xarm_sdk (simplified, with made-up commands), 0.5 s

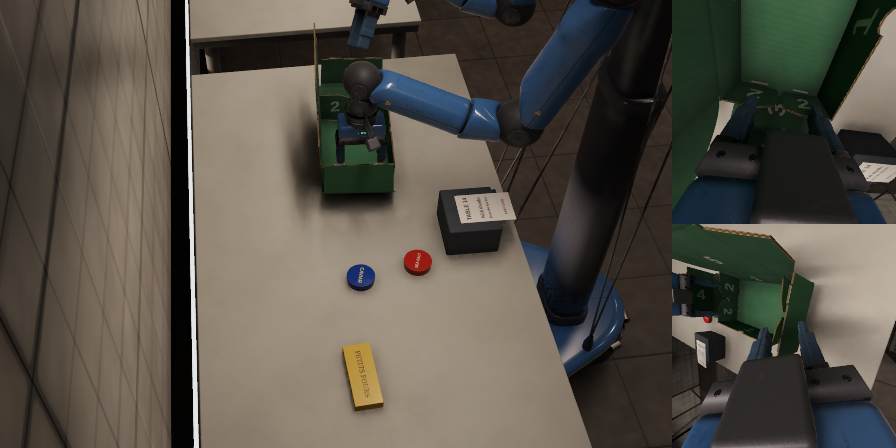R 458 -208 1067, 34 54 -77, 32 -83 -45, 40. L 485 103 988, -1 0 -100, -100 3 1, 74. Base. Camera 650 1415 2299, -6 -66 -75, -100 9 0
right.set_servo_cartesian([457.9, -207.7, 1066.8, -149.7, -26.9, 6.0])
right.set_gripper_position(358)
left.set_servo_cartesian([485.1, 102.9, 987.9, 179.6, 0.0, -91.5])
left.set_gripper_position(668)
base.move(0.0, 0.0, 0.0)

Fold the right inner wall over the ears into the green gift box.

right.set_servo_cartesian([478.9, -211.3, 993.5, -129.2, -16.5, -22.1])
left.set_servo_cartesian([481.8, 103.2, 977.4, 179.9, -0.2, -91.3])
left.set_gripper_position(673)
base.move(-0.1, 0.0, 0.0)
